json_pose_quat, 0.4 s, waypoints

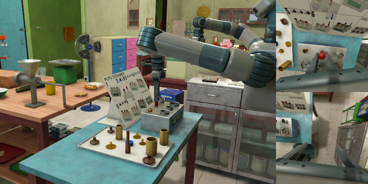R 504 -353 321, 0 0 -100, 0 -100 0, 128. L 589 52 148, 0 0 -100, 33 -94 0, 27. Base. Camera -24 1260 550, 50 -82 -26, -85 -53 2
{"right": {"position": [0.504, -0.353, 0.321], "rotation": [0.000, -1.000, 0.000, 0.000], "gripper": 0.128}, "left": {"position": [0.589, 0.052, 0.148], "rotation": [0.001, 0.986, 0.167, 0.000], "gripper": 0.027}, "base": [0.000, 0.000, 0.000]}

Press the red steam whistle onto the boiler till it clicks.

{"right": {"position": [0.505, -0.353, 0.320]}, "left": {"position": [0.588, 0.051, 0.133], "rotation": [-0.001, 0.986, 0.168, 0.000], "gripper": 0.018}}
